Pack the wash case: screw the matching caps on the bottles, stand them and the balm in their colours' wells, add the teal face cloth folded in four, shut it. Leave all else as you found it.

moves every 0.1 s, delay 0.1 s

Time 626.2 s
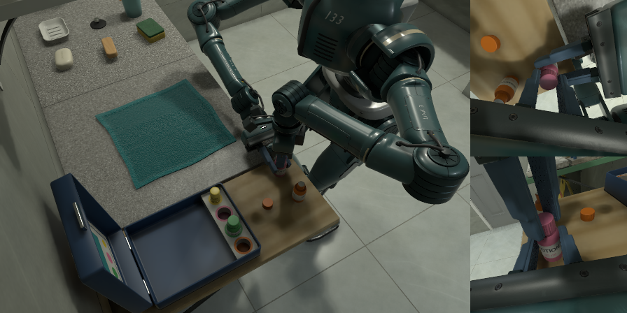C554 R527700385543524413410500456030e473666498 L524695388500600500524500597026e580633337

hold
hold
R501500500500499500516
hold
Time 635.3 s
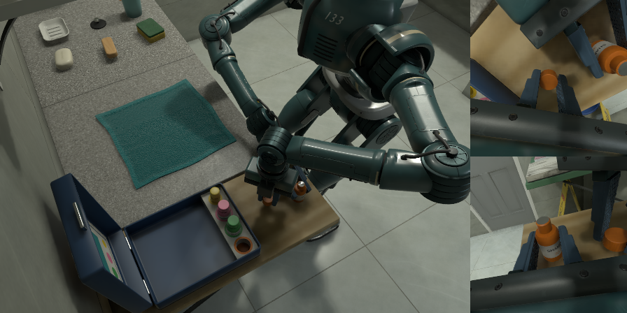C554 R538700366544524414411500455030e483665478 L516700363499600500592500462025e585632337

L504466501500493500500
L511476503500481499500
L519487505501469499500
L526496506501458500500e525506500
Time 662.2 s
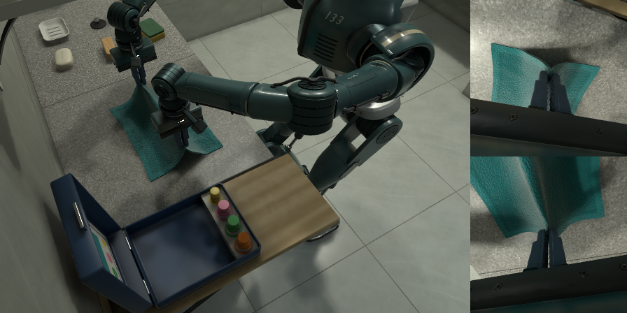C554 R428685453500600499414499448004e471618514 L462687397500600500414500448006e530620366

R489459493 L489459494
R490467494 L490467494
R496479497 L497479498499500500500
R504491502500500501500e503490505 L504491503499500501500e505491501
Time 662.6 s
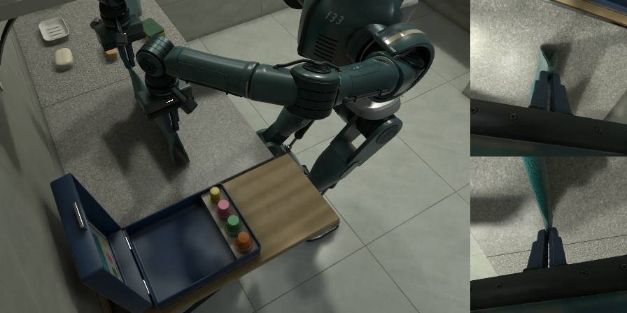C554 R424669451500600499415500448004e473615508 L457671395500600500415500448006e529615370

R512506508499500502500e502489521 L513506508499500502500
R520516513498500502500 L520516511499500503500
R524522515498500503500 L525523514498500503500
R525524515498500503500 L526524515498500503500
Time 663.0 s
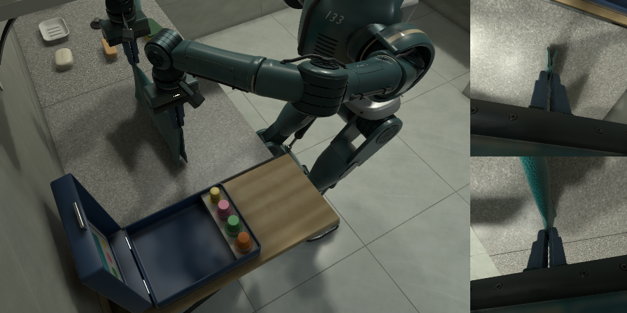C554 R430672455497600498415496448004e474611520 L464674399497600498414496448006e534613365

R525525515498500504500 L525525515497500504500
R525527514497500504500 L524526513497500505500
R524527514497500505500 L524528514497500505500
R524527514497500505500 L523527514497500505500
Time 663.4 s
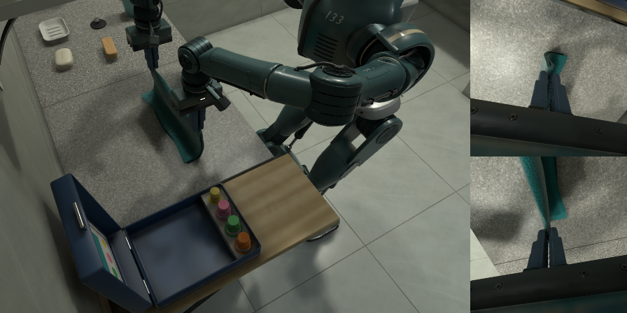C554 R441683461491599494415489448004e475611533 L474684405490599494415489449006e538613362

R524527514497500506500e502511527 L523527514496500505500
R524527514496500506500e501518528 L523527513496499506500e499498502
R523526513496500505500e500520526 L522526513497500506500e497498504
R521524512497500505500e501515521 L520523512497500506500
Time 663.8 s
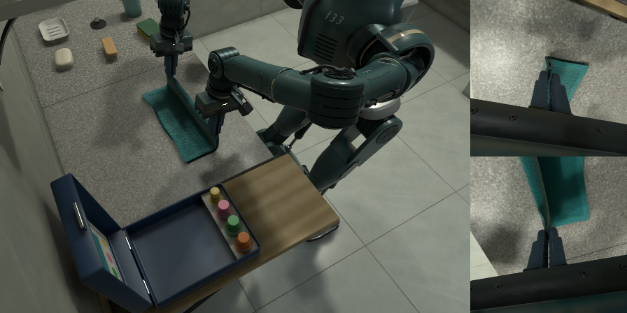C554 R451695467482598489416479449004e476617544 L484696411482598489417479449006e538613362

R519522511497500505500e501517517 L519522511497500505500
R517520510497500504500e501519517 L516519510497500504500
R513515508498500504500 L512515507498500504500
R509511506499500503500 L509511505499500503500
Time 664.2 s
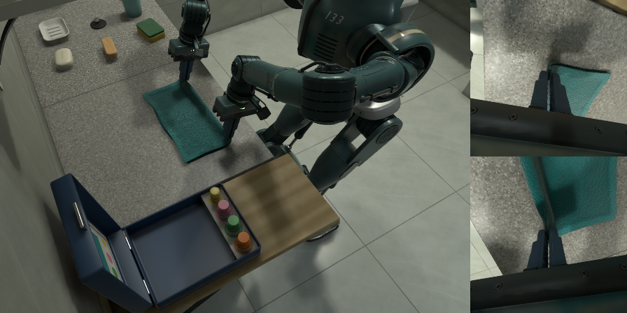C554 R458704472476596485418471451004e476624550 L492705416475596485418471451006e534614365

L505506503
R501502501
L500500500
hold
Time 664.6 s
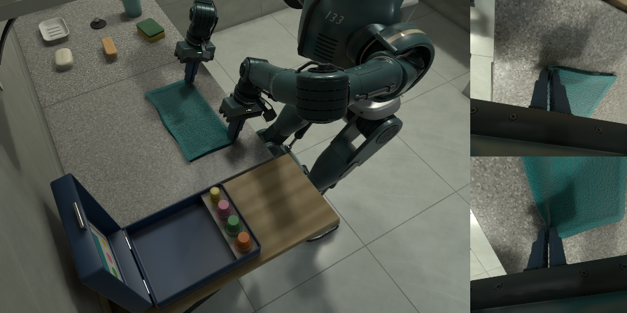C554 R460706473474595484419469451004e476624551 L494707417473595485419469451006e533615365

hold
hold
R500500500499500500518 L500500500500500500516
hold
hold
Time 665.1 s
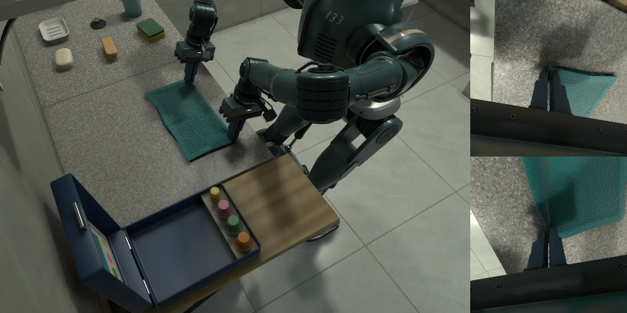C554 R460706473474595484418469451009e476624552 L494707417473595485419469451013e533615365

hold
hold
hold
R501497500 L500497500
R502491501 L501492501
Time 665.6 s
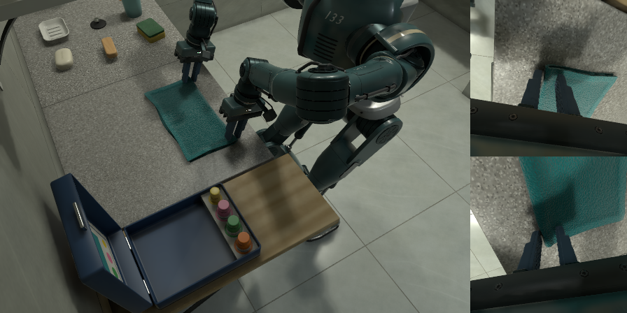C554 R460706473474595483418469451022e476624552 L494707417473595485419469451022e534615365

R504482503 L503483502499500500500
R506473505 L505474504499501500500
R505468513500501498500 L500472507497508499519
R503468523500502495500 L490477511494519497500
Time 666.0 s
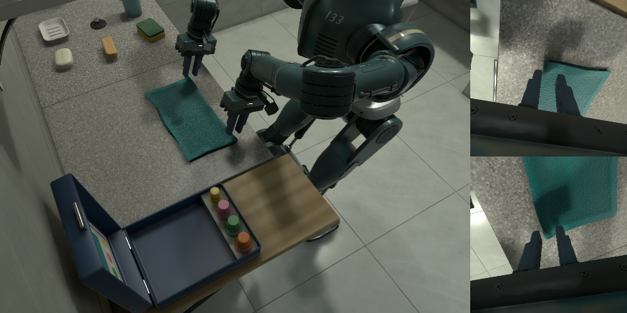C554 R462697475474595483418469451022e480621557 L495698418473595484418469452022e536609366

R501470534500503491500 L480484515491529494500
R500471542500504488500 L474490517489535493500e486495522
R499471547499504487500 L471493517488538493500
R499471548499504487500 L470493518488539494500
